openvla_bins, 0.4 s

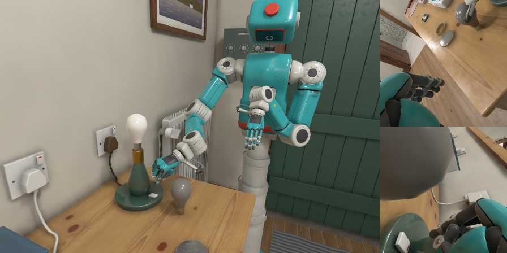R -97 164 643, -50 84 22, -59 -15 -80, 0, tips 14 29 53, 11 32 82, 4 29 50, -7 26 44, -15 26 39. L 195 52 718, -3 95 30, 40 -26 88, 63, tips 10 8 81, 14 -69 82, 3 -70 83, -8 -70 80, -19 -69 68. Camera 420, 3 -95 -30

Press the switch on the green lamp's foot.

125 138 132 128 128 128 0 128 128 128 128 128 128 128 128 128 128 128 128 128 128 128 128 128 128 128 128 128 255 128 128 128 128 128 128 128 128 128 128 128 128 128 128 128
